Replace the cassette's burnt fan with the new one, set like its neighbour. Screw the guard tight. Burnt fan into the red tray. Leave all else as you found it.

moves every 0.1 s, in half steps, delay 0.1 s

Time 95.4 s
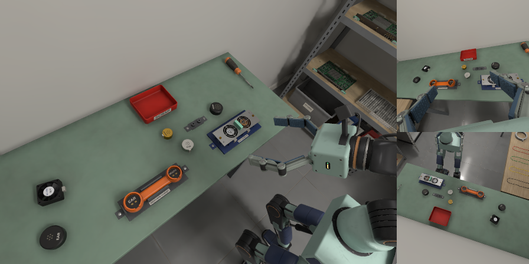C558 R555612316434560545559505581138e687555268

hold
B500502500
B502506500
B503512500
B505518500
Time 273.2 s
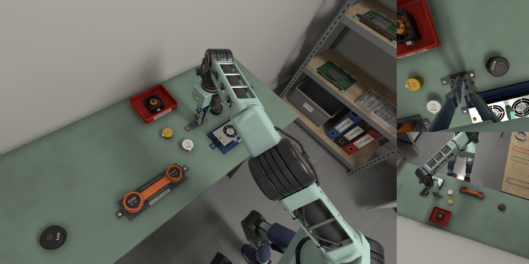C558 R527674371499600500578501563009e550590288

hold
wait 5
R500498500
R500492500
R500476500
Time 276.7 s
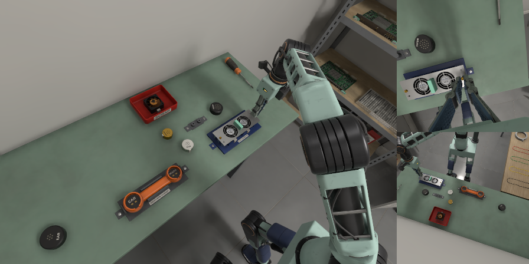C558 R581665378500600499577501563008e568576294

R500508500
R500508500
R500506500
R500506500
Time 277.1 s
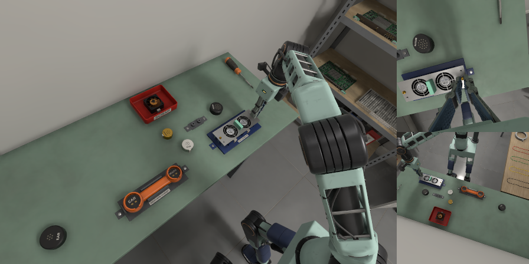C558 R581667378500600499577501563008e568577294

R500508500
R500508500
R500500500
hold
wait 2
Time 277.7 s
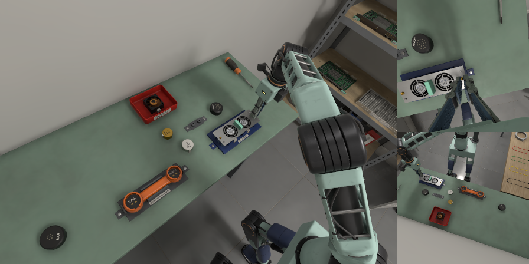C558 R581668379500600499577501563008e568577295

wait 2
R498500499500550500500
R497500497500600500500
R496500498498616499500
R496500498498602499510
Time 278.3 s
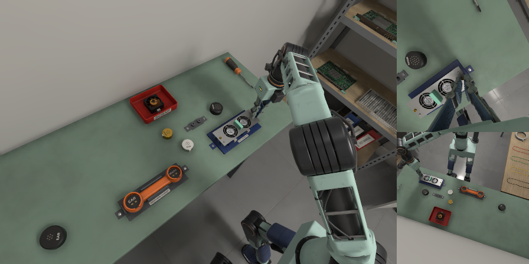C558 R581668378499600500598501521008e565579294

R499502497500520500506
R503504499500432500500
R505504503500390500500
R504502502500382500500
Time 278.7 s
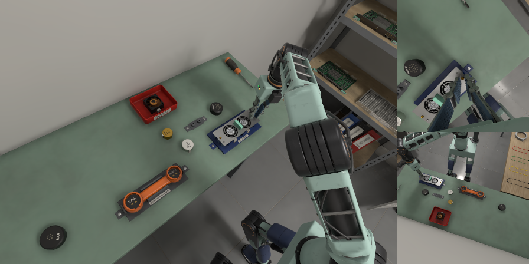C558 R581668378499600499597501525014e564580295

R504500502502380501500
R503500503502380501500
R502500505502380501500
R500500504501398498486
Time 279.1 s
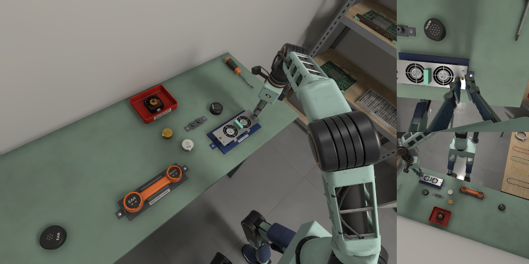C558 R582668379499600499540501592014e571575295

R500500500501482498500
R499500497500570500500e474514495
R499500497500610500500
R497500497500618500500
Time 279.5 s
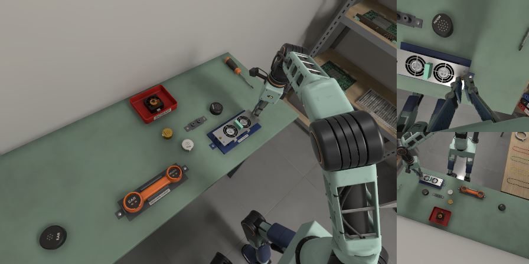C558 R582668379500600499545501589008e572574295

R497500497500618500500
R496500498500620500500
R496500498498618499500
R496500498498600499510
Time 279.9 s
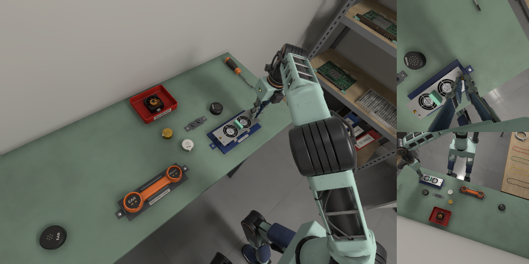C558 R581668378500600500598501520008e565579294

R498500499500520500505
R502500501500430500500
R506500501500388500500
R505500503500380500500
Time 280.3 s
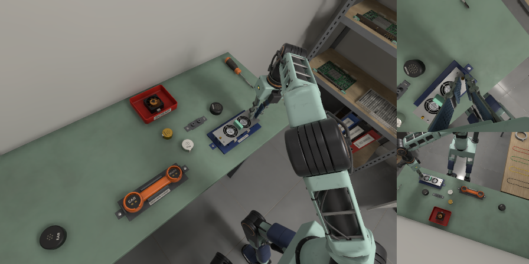C558 R581668378500600499597501526013e563580295

R504500502502382501500e530478503
R503500503502380501500
R503500503500380500500
R500500504500396500487
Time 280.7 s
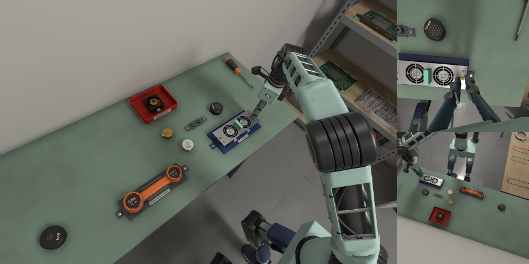C558 R582668379500600499541501591013e571575295

R499500502500480500500
R497500497500570500500
R497500497500612500500
R497500497500620500500
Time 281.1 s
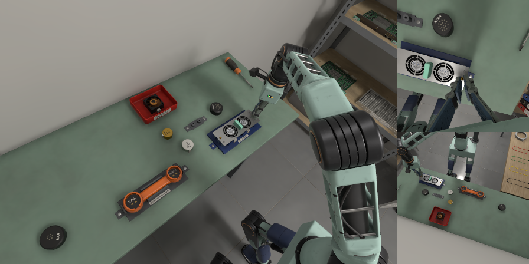C558 R582668379500600499545501589008e572574295

R496500498500618500500
R496500498500618500500
R496500500498618499500
R496500500498610499500
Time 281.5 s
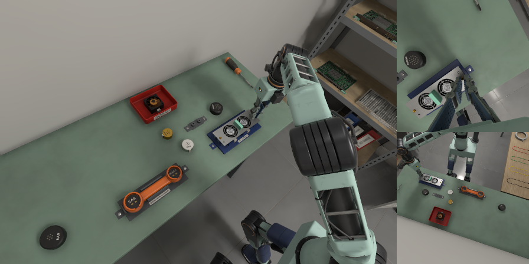C558 R581668378499600499598501521008e565579294

R497500501500570500500
R498500499500526500500
R500500500
hold
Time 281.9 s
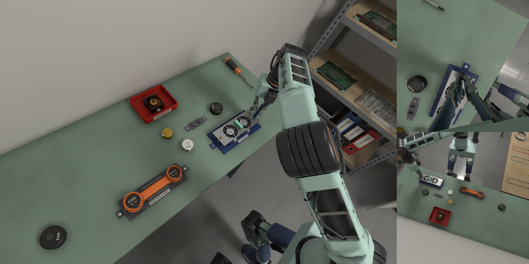C558 R581668378499600499598500479008e561583295

R500500500500492500510
R502500501500450500505
R504500502500406500500e521480498
R504500502502386501500
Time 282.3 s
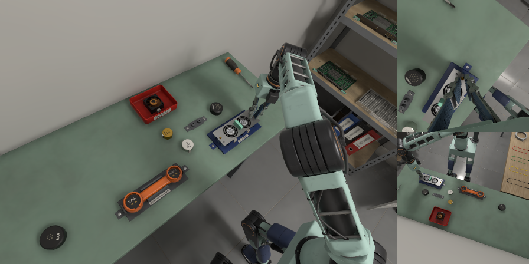C558 R581668378499600499600501505013e562582295

R502500501502382501500
R504500502500380500500
R505500504500380500500
R503500503502380501500
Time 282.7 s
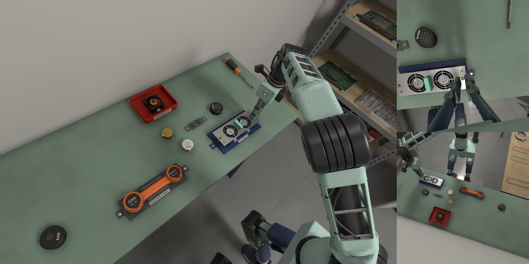C558 R582668379500600499559501580013e569576295

R501500503502398501487
R500500500500482500500
R498500499500570500500
R497502497500612500500
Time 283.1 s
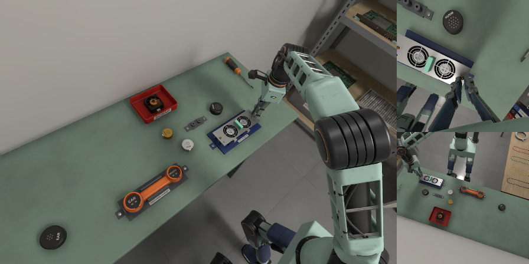C558 R582668379500600499524501597009e574573296

R495502496500620500500
R495500497498620499500e460530497
R496500500498620499500
R496500500500618500500
